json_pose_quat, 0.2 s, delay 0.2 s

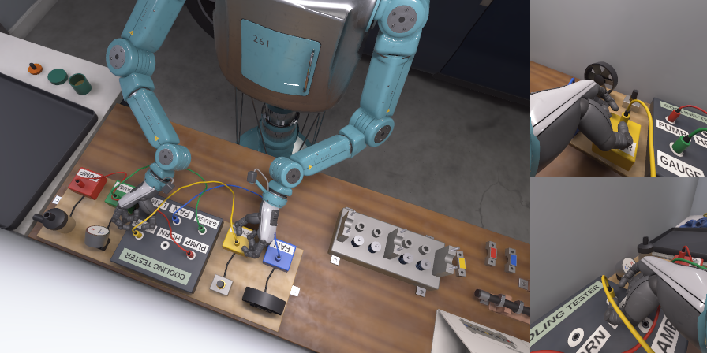R 622 -199 64, 70 27 -66, 38 -93 3, 16, tips 18 26 107, 17 68 108, 7 45 68. L 555 63 66, 53 -59 -61, -76 -65 -3, 15, tips 17 -25 107, 17 -68 108, 7 -43 69. Base. Camera 716 159 927, -38 -11 -92, -35 94 4
{"right": {"position": [0.622, -0.199, 0.064], "rotation": [0.068, -0.892, -0.180, -0.408], "gripper": 0.016, "thumb": [0.018, 0.026, 0.107], "index": [0.017, 0.068, 0.108], "middle": [0.007, 0.045, 0.068]}, "left": {"position": [0.555, 0.063, 0.066], "rotation": [0.175, 0.812, -0.379, 0.408], "gripper": 0.015, "thumb": [0.017, -0.025, 0.107], "index": [0.017, -0.068, 0.108], "middle": [0.007, -0.043, 0.069]}, "base": [0.000, 0.000, 0.000]}

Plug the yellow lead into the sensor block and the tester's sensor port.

{"right": {"position": [0.582, -0.227, 0.106], "gripper": 0.028, "thumb": [0.015, 0.017, 0.106], "index": [0.016, 0.077, 0.107], "middle": [0.007, 0.044, 0.073]}, "left": {"position": [0.518, 0.095, 0.106], "gripper": 0.028, "thumb": [0.015, -0.017, 0.106], "index": [0.016, -0.077, 0.107], "middle": [0.007, -0.043, 0.074]}, "base": [0.000, 0.000, -0.001]}
